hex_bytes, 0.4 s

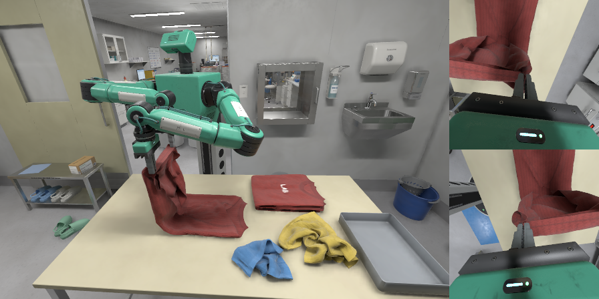R -257 369 879, 0 100 0, -7 0 -100, 3. L -276 368 645, -1 100 0, -7 0 -100, 4. Base. Camera 679, -2 42 91, 100 4 0

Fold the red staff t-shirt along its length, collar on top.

886800800800800800FFF88B8027FA800800800FFF8367917F2
